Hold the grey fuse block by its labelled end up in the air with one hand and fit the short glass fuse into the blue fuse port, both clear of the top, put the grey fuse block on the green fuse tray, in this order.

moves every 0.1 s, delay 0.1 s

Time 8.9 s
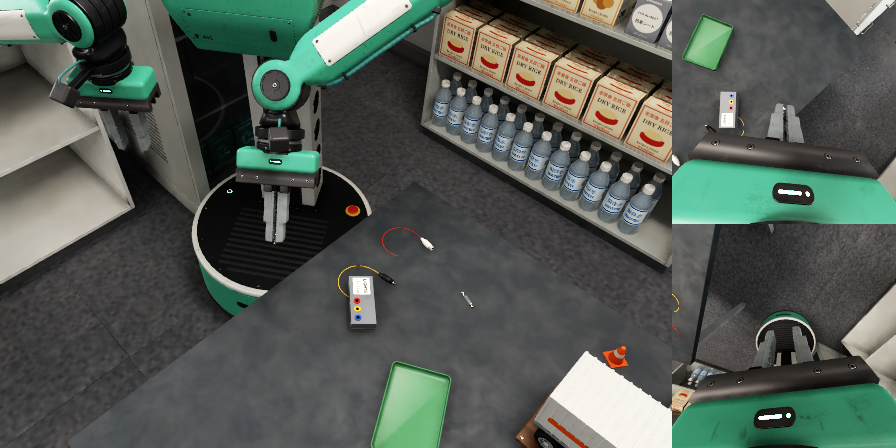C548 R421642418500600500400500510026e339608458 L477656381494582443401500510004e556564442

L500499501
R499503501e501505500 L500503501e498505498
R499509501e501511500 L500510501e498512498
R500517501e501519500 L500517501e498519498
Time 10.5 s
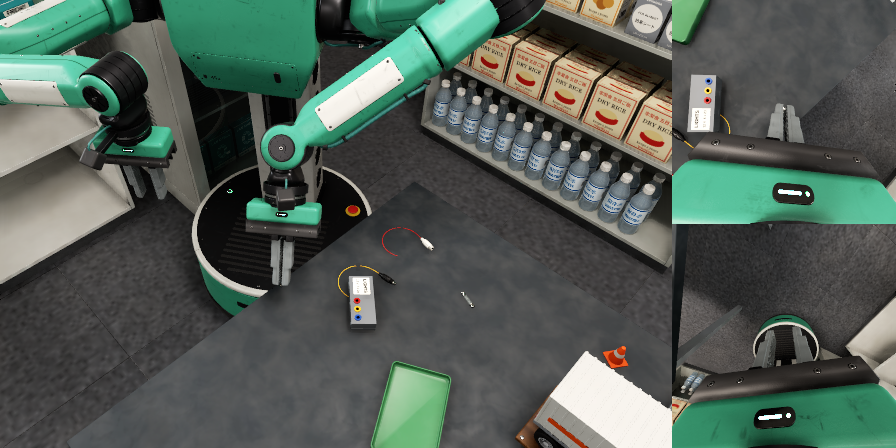C548 R421670418500600500401500510026e339635458 L477684381494582443401500510004e555591441

Le499507501
hold
hold
R500500501
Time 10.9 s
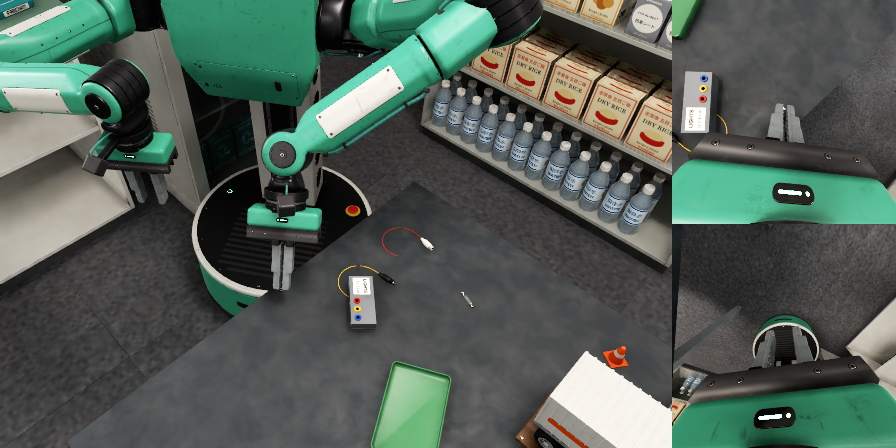C548 R421672418500600500400500510026e339638458 L477686381494582443401500510004e556594442

hold
L500504501
L500513501
L500518501
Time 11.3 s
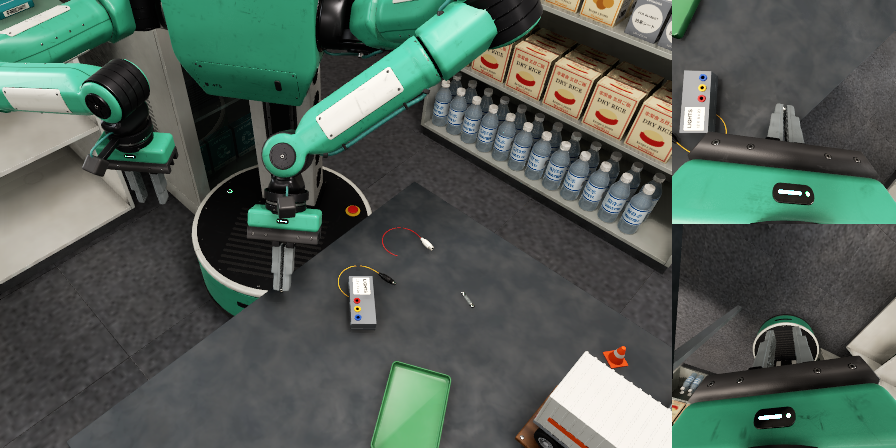C548 R421672418500600500401500510026e339638458 L477687381494582443400500510004e556594441

L500517501
L500512501
L500508501
hold
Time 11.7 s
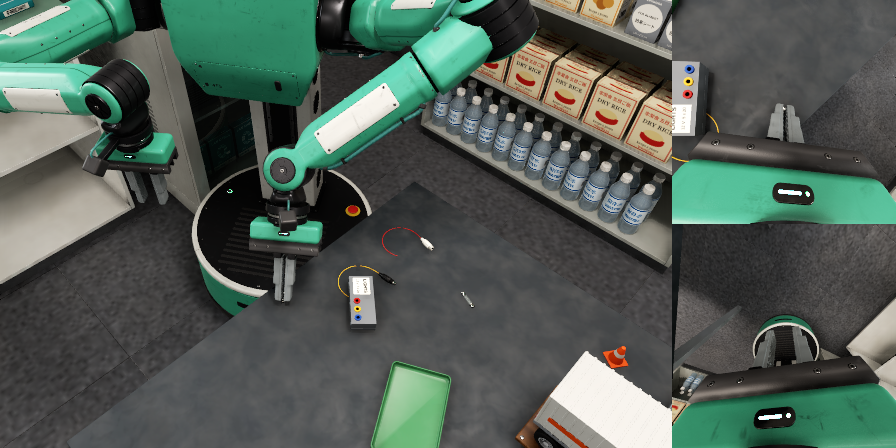C548 R421672418500600500401500510026e339638458 L477694381494582443401500510004e554598439

L500503501500500499500
hold
hold
R509499495e509492495 L500503501501500500516
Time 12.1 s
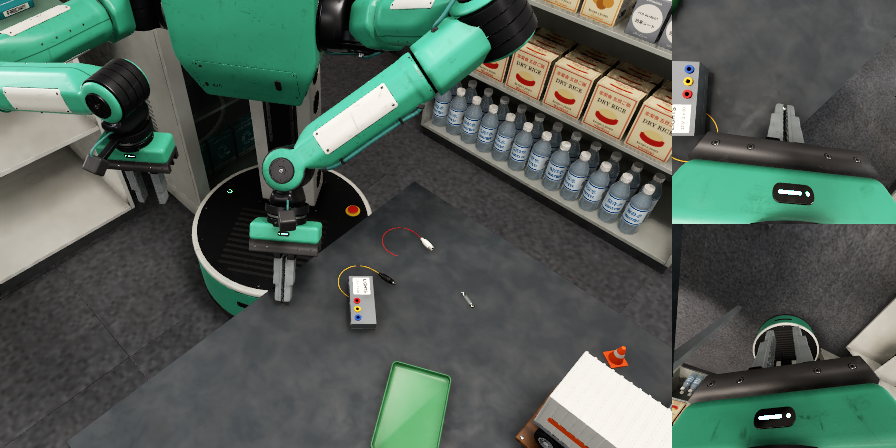C548 R421672418500600500401500510026e339638458 L477694381495582442400500510004e554598438

R520498488e517484491 L500501502
R529498482e528484486 L500491505
R534498478e536491483 L502478510500500500500
R536496479e539495483 L512467512500498500500
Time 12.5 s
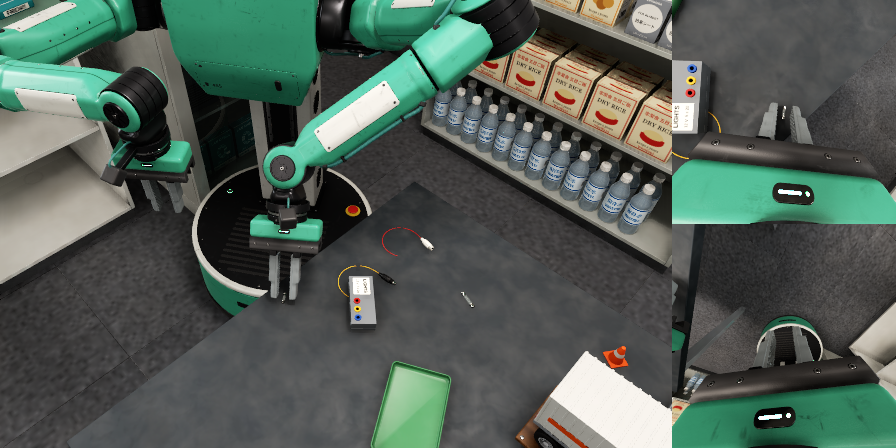C548 R430672412500600500401500510026e346633454 L478692382495582443400500510020e554597439

R536496480e538498485 L524464511501497500540
R528497484 L537474505503495500540
R519498489 L546486500504494499525
R509499494 L548494497504494499500
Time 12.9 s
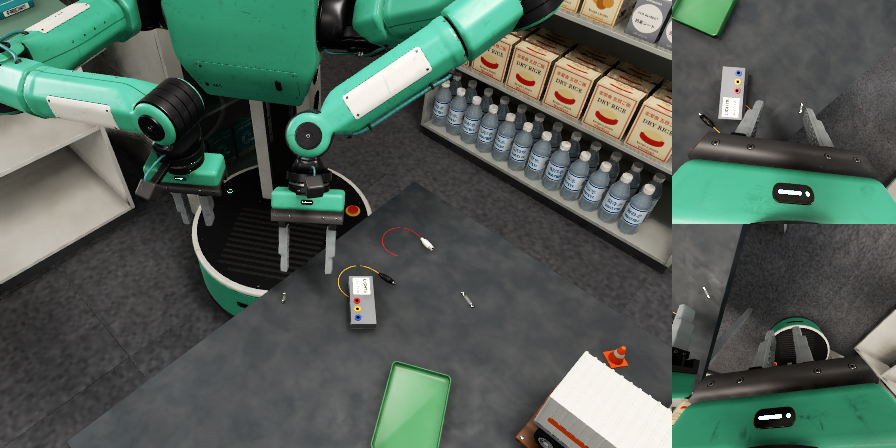C548 R444671404500600500401500510026e362631448 L490680386497584445400500504066e565592449

L546497497504494500500
R499499501 L538502498503494500500e525514514
L526506499502496499500
L513506500501498499500
